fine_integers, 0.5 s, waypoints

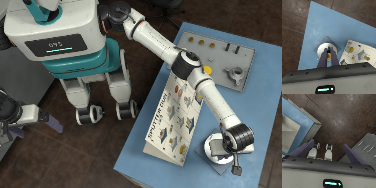R 433 -79 358, 0 0 -100, 0 -100 0, 128. L 552 554 164, 0 0 -100, -3 -100 0, 13. Base. Camera 726 337 1127, -44 -6 -89, 9 99 -12
43307,-7937,35761,-31410,5,-1,12800,55177,55378,16405,31374,-507,15,1313,0,0,0

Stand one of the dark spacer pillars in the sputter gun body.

43333,-7999,35771,-31419,8,19,12800,55246,55354,10828,31375,-518,61,0,0,1,-2
